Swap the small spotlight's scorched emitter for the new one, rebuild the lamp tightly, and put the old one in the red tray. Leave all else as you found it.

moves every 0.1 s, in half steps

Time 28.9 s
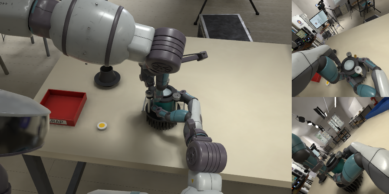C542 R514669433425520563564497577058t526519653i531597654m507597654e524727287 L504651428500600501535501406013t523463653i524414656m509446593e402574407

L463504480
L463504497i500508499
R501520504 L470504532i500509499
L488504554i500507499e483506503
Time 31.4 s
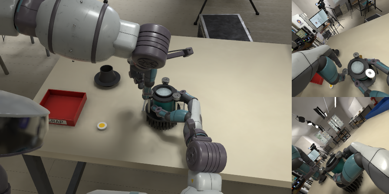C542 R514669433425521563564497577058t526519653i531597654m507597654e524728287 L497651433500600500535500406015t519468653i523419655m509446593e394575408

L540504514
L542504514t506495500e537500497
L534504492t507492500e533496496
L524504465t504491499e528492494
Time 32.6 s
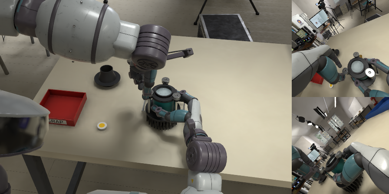C542 R514669433425520563564497577058t526519653i531597654m507597654e524728287 L497651433500600500535500406013t519467653i523421655m509446593e394574408

L534502497500504500500e524500499
L527504487500506500500i500500501
L513504490500502500500i501504500
L503502497500496500500t501499500i501506500
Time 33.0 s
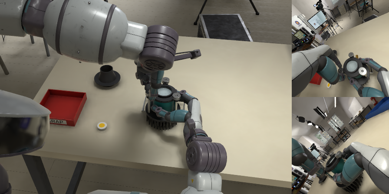C542 R514669433425520563564497577058t526519653i531597654m507597654e524728287 L502651431500600500532500405012t521466653i523421655m509446593e398575407

L501502501i500506500
L503502503500498500500t501498499i500502499
Lt501493499i501506498m500500498
L501504501500496500500t501489497i502510496m500501496
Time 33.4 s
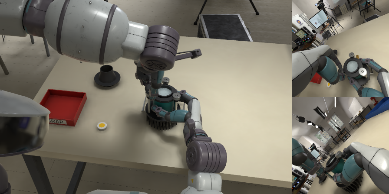C542 R514669433425520563564497577058t526519653i531597654m507597654e524728287 L502651431500600500534500406009t522464653i524424655m509446593e398574407

L501504501500484500500t501488497i502512496
L503502503500472500500t501488497i502512496m500500496
L503500503499476501500m500500496
L503498503499486501500m500500496
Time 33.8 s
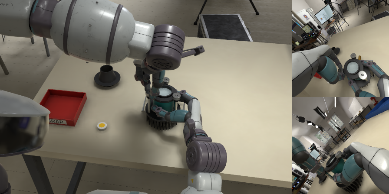C542 R514669433425520563564497577058t526519653i531597654m507597654e524728287 L502651431500600500547500412007t520462652i524424654m509446587e402575407

L501496501500494500500m500500496
L501496501500496500500
Lt503489498m500500496
hold
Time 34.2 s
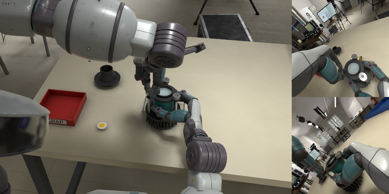C542 R514669433425520563564497577058t526519653i531597654m507597654e524728287 L502650430500600500550500413007t520462653i524425654m509446583e403575407

Lm500499497
hold
hold
L501496504t503490497i501510497m500499498
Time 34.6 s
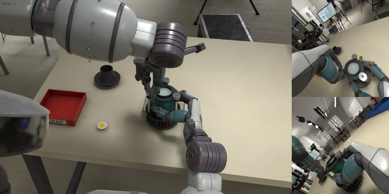C542 R514669433425520563564497577058t526519653i531597654m507597654e524728287 L502650430500600500550500413007t521462653i524425654m509445580e403575407

L501486504
L501474504t503491498i501509498e499478493
L501468504500502500500t502491498
L494464511500510500500
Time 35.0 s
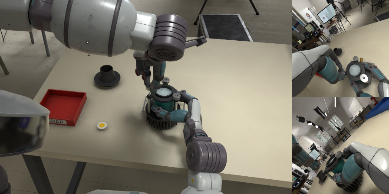C542 R514669433425520563564497577058t526519653i531597654m507597654e524728287 L502644431500600500549500413008t522463653i524424655m509444578e402572406

L484468524500520500500
L470486541500526500500t502492498
L462510552500530500500
L456534558500534500500e422522510
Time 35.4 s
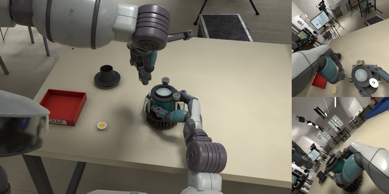C542 R514669433425520563564497577058t526519653i531597654m507597654e524728287 L495642438500600500532501405008t522463653i524424655m509444578e392571406

L456546558499538499500e418528508
L457556554499538499500e422532507
L460562551499538499500
L464568547501538499500
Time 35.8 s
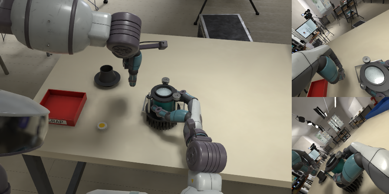C542 R514669433425520563564497577058t526519653i531597654m507597654e524727287 L487653449499600500505500400008t522463653i524424655m509444578e377577408

L469572542501538499500
L473578538499538499500e443548503
L477578531499536499500e448546501
L483576525500534497500e459548501
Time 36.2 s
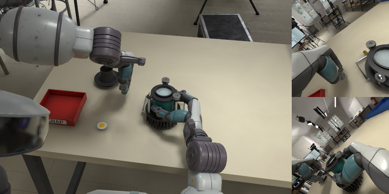C542 R514669433425520563564498577058t526519653i531597654m507597654e524728287 L481667455499600500479500402008t522463653i524424655m509444578e366587409

L489570517500530497500e467546501
L494562511500524500500e479536501
L499548507500518500500t501494498i501506498e487528501
L503532503t500498500i500502500e493520501
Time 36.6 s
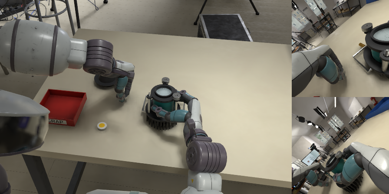C542 R514669433425520563564497577058t526519653i531597654m507597654e524727287 L480678457499600500464500407009t522463653i524424655m509444578e361594409

L501522501500504497500t500501500i500499500e494510500
L501512501e497506500
L500506503500500500500t500501500i500499500
Li500499500
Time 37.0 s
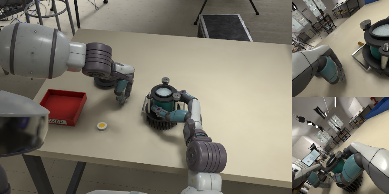C542 R514669433425520563564497577058t526519653i531597654m507597654e524728287 L480680457500600500463500407011t522465653i524422655m509444578e360596409

Lt500503500i499497500
Lt500506500i498491500m500501504
Li498490500m500502508
Lt500502500i499491499m500502509
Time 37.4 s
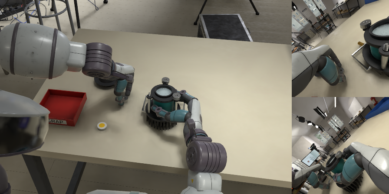C542 R514669433425520563564497577058t526519653i531597654m507597654e524728287 L480680457500600500464500407019t522470653i522415655m509446584e360596409

Li499494499m500503506
L501496504t500499500i500498500m500501504
L503478503i500502501m500499505
L503456503500504500500t500499500i500501501
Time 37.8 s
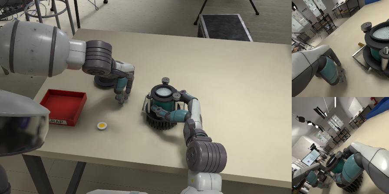C542 R514669433425520563564497577058t526519653i531597654m507597654e524728287 L480677457500600500463500407020t522469653i522412655m509447591e360595409

L503440500500510500500e489464491
L507426499500518500500t500495499i501504499e487454487
L514412494500524500500t499500500i500503500e487452487
L530408485497530500500t500499500i500503500e499456490
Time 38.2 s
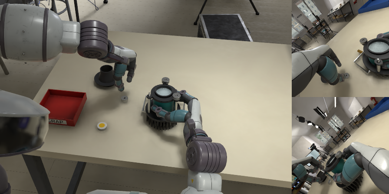C542 R514669433425520563564497577058t526519653i531597654m507597654e524728287 L482661456500600501451501413016t521467653i523415655m509446592e358587407

L545408475497532500500t500496499i500505499m500500498e510460493
L561418462499534499500t500501500i500501500m500499501e525464497
L574436452500534500500i500499500e535474502
R501522504 L585452447500532500500e551480506
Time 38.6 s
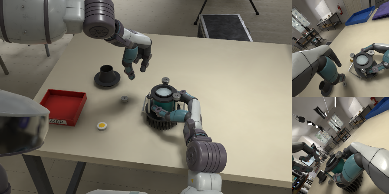C542 R514669433425520563564497577058t526519653i531597654m507597654e524728287 L494644447500600501432501427017t521468653i523416655m509445593e362579406

L592476440497532500500e558494510
L592488442499532499500e562502512
L587500445499530499500e562508512
L575510451500528500500e555512510
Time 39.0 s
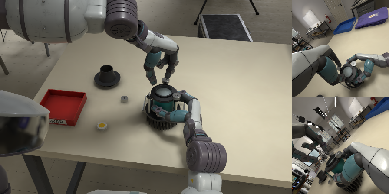C542 R514669433425520563564497577058t526519653i531597654m507597654e524727287 L512642434500600500418500443017t521468653i523415655m509445593e375579408

L565514458499524499500e551514509
L552512471499518499500
L540512478499512499500
R500520503 L526510486500508500500
